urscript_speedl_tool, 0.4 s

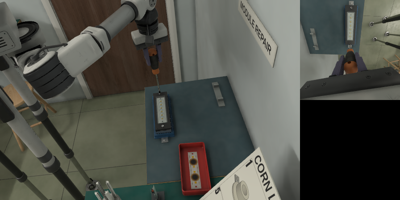R -74 549 756, 0 100 0, -96 0 -29, 31. Camera 759, -11 70 71, 99 16 0

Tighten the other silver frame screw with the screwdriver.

speedl(in_tool([0.001, 0.003, -0.017, -0.01, 0.01, -1.25]), a=5)
rq_move(204)
